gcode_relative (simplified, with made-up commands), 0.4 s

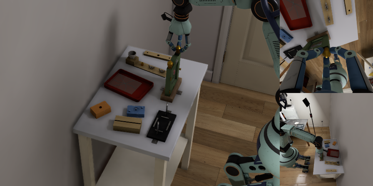R 467 -90 205, 0 0 -100, -76 -65 -1, 20, tips 0 -17 146, 16 9 146, -16 9 146. Base. Camera 43 1356 1315, 28 -68 -68, -92 -39 1

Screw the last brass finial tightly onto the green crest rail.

G91 G1 X0.2 Y0.4 Z-0.1 A0.1 B0.0 C-38.1 S4.2
M100 (thumb) 0.0 -1.2 0.1
M100 (index) 1.6 0.6 0.8
M100 (middle) -1.7 1.5 1.0
